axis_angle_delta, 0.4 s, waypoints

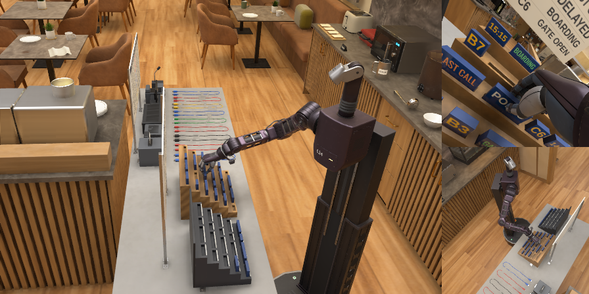R 381 -500 173, 24 -13 -96, 85 -45 27, 8, tips 12 29 105, 20 50 105, 5 50 105, -8 34 52, -18 33 48. Base. Camera 1283 876 1379, -49 -68 -54, -83 56 4

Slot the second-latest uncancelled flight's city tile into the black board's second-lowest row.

position: -0.6 4.7 4.2; rotation: -0.56 -0.83 0.06 0.1; gripper: 0.0; thumb: 0.1 1.1 -0.3; index: -0.1 -0.6 -0.2; middle: 0.0 -0.6 -0.3; ring: 0.0 0.0 -0.3; little: 0.0 0.1 -0.3
base: 0.0 0.0 0.0
